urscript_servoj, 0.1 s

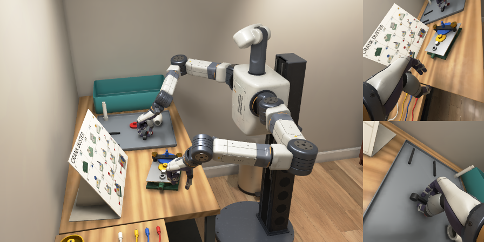R joints 92 46 -105 113 47 -74 97, 564 -187 21, 2 5 -100, 95 -32 0, 12, tips 15 28 124, 16 66 126, 6 44 69, -10 41 60, -22 40 55. L joints 82 85 -74 99 113 -68 -39, 489 411 132, 0 0 -100, -64 77 0, 40, tips 15 -20 124, 23 -75 125, 6 -75 125, -10 -41 65, -22 -39 59. Torso joints 606. Base. Camera 677 1453 926, -16 -88 -45, -98 20 -2
servoj([1.6062, 0.8076, -1.8396, 1.9802, 0.8245, -1.3001, 1.6928]) # right
rq_move(224) # right
set_thumb([0.015, 0.028, 0.124]) # right
set_index([0.016, 0.066, 0.126]) # right
set_middle([0.006, 0.044, 0.069]) # right
set_ring([-0.010, 0.041, 0.060]) # right
set_little([-0.022, 0.040, 0.055]) # right
servoj([1.4294, 1.4780, -1.2981, 1.7327, 1.9721, -1.1787, -0.6802]) # left
rq_move(149) # left
set_thumb([0.015, -0.020, 0.124]) # left
set_index([0.023, -0.075, 0.125]) # left
set_middle([0.006, -0.075, 0.125]) # left
set_ring([-0.010, -0.041, 0.065]) # left
set_little([-0.022, -0.039, 0.059]) # left
set_torso([0.606])
set_base([0.000, 0.000, 0.0000])

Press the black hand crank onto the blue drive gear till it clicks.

servoj([1.6278, 0.8142, -1.8257, 1.9880, 0.8583, -1.3145, 1.6634]) # right
set_index([0.015, 0.066, 0.126]) # right
set_middle([0.006, 0.045, 0.072]) # right
set_ring([-0.010, 0.041, 0.062]) # right
set_little([-0.021, 0.039, 0.059]) # right
rq_move(148) # left
set_thumb([0.015, -0.019, 0.124]) # left
set_little([-0.021, -0.039, 0.059]) # left
set_base([0.000, 0.000, 0.0001])
